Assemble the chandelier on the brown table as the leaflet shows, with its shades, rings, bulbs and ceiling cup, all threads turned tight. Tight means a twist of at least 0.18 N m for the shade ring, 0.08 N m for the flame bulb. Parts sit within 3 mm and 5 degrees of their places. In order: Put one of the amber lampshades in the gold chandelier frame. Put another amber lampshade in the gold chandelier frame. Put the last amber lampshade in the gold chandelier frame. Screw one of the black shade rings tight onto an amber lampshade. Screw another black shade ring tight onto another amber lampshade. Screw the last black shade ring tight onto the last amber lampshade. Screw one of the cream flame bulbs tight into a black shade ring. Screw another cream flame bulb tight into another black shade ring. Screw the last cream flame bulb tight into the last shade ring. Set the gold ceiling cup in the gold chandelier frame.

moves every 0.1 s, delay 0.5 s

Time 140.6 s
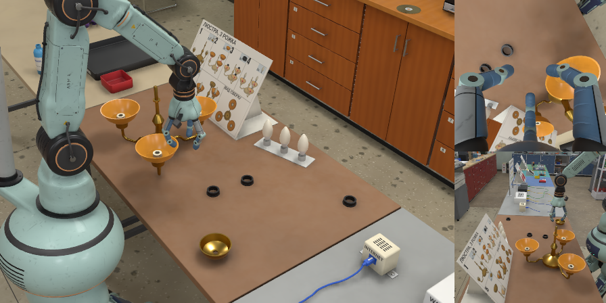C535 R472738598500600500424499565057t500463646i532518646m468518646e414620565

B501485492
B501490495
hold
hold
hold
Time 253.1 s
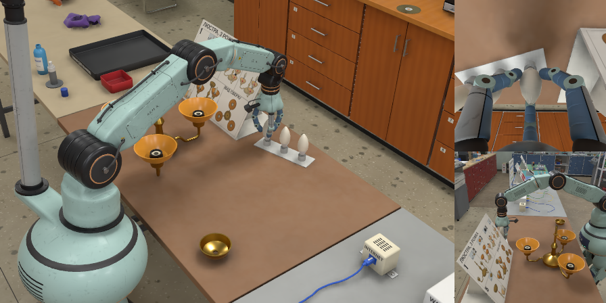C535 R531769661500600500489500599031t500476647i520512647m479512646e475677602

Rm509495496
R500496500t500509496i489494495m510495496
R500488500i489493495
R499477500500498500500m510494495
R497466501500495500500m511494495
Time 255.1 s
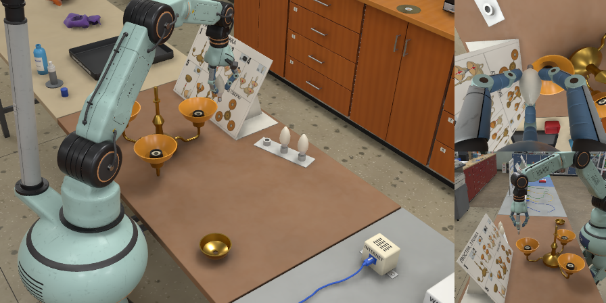C535 R485731671501600500402501479030t500477646i520511646m480512646e446643596

R501506500500491500500m511493495
R500501500
hold
hold
R500503499
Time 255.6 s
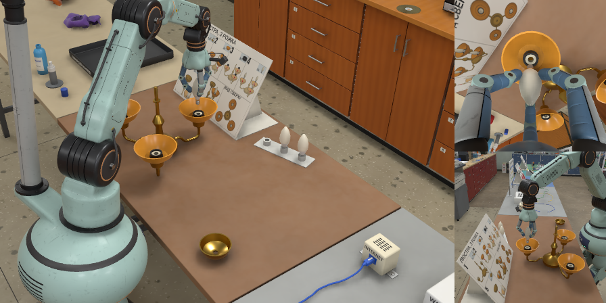C535 R472738673500600500438500422030t500477646i520511646m480512646e442643598

R501507499
R501511499
R500514499
R500513500
R500509500
R500507500
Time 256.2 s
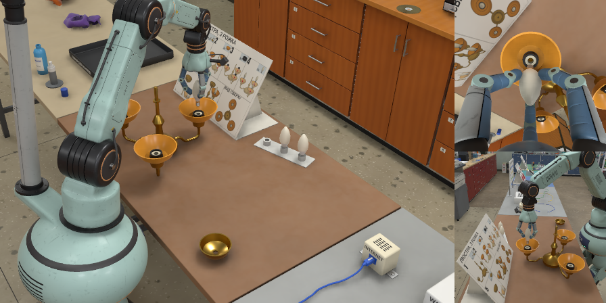C535 R472740673500600500439500421030t500477646i520511646m480511646e442643598

R500507500
R500508500
R500507500
R500506500
R500505500500501500500
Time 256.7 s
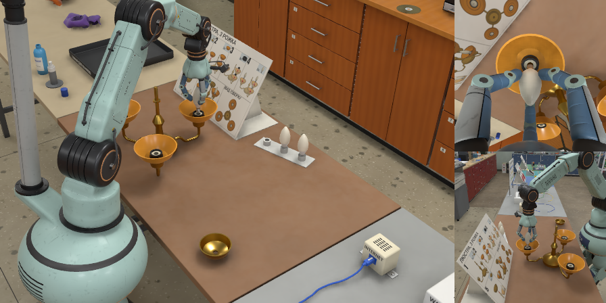C535 R473745673500600500439500421030t500477646i520511646m480511646e443645600

R500503500500506500500
R500501500500514500500
R500501500500526500500
R500501500500535500500
R500501500500544500500
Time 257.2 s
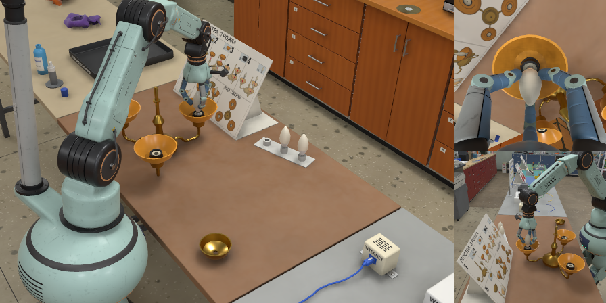C535 R472749673500600500439500421030t500477646i520511646m480511646e443646601

R500501500500550500500
R500501500500551500500
R500501500499551500500t500510496i489491494
R500501500499551500500
R500501500500552500500
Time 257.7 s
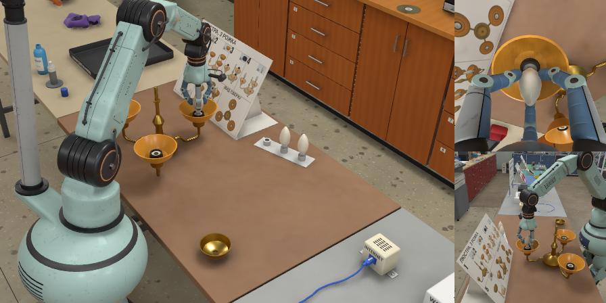C535 R472749673500600500411500455030t500477646i520511646m480511646e443646601

R500501500500552500500
R500501500500553500500
R500501500500552500500
R500501500500551501500
R500501500500551501500i488492494m510492495
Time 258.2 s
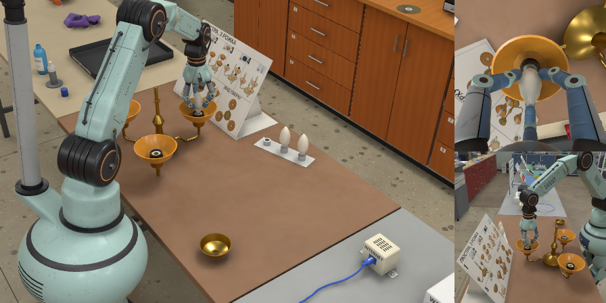C535 R473750673500600500417500556030t500477646i520511646m480511646e443646601

R500501500500552500500
R500501500499551500500
R500501500499552500500
R500501500500552500500
R500501500500552500500
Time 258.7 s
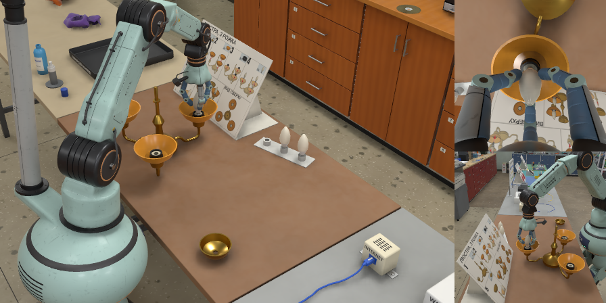C535 R473750673500600500492500600030t500477646i520511646m480511646e443646601

R500501500500551500500
R500501500500551500500
R500501500500552500500
R500501500500552500500
R500501500500551500500
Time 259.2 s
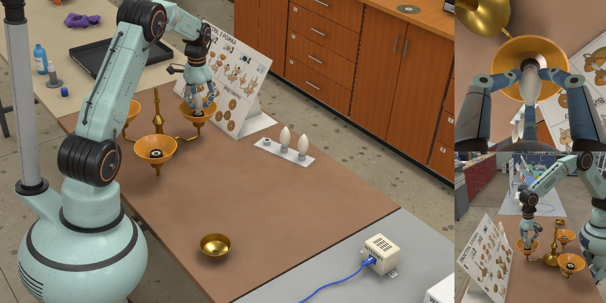C535 R473750673500600500578500562030t500477646i520511646m480511646e443647601

R500501500500551500500
R500501500500552500500
R500501501500552500500
R500501501499551500500
R500501500499550500500
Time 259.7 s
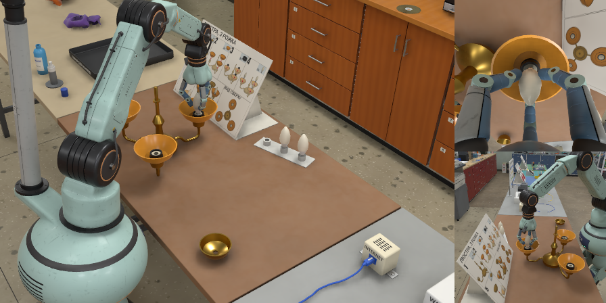C535 R473750673500600500592500461030t500477646i520511646m480511646e443646601

R500501500500545500500
R500501500500534500500
R500501501500519500500
hold
R500501500500501500500
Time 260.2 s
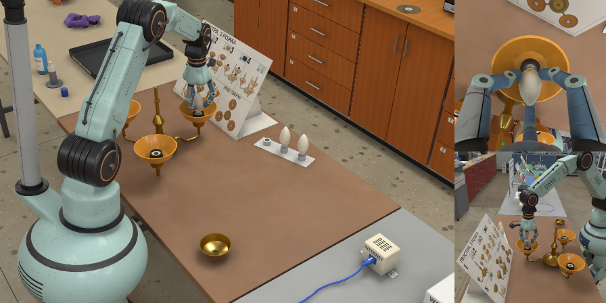C535 R473750673500600500529500404030t500477646i520511646m480511646e444647601

hold
hold
R500501500500497500500t500508497i491494496m508495496
R500501501500494500500t500503499i497498499m503498499
R500501501500492500500t500499500i501500500m499501500
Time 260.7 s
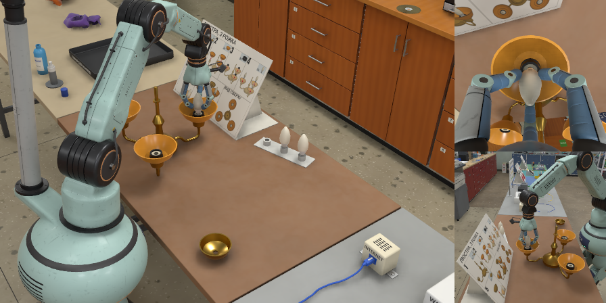C535 R472750673500600500487500401030t500477646i520511646m480511646e443646601

R500501500500488500500t500497500i503501500m498501500
R500501500500477500500t500496500i504501500m497502500
R500500500500464500500
R500499500500454500500t500498500i502501500m498502500
R500499500501450500500t500498500i502502500m498501500
